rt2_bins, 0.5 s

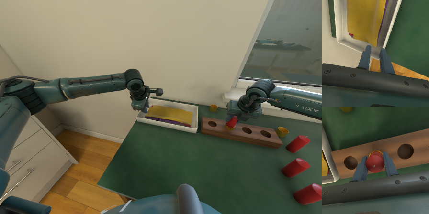R 565 -250 87, 32 -3 -95, -9 -100 0, 34. L 545 174 109, 38 -4 -93, -92 7 -38, 21. Base. Camera 113 16 481, 77 15 -62, 19 -98 0

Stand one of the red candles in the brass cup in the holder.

0 128 128 128 128 128 128 147 128 128 128 128 128 128 206 128 128 128
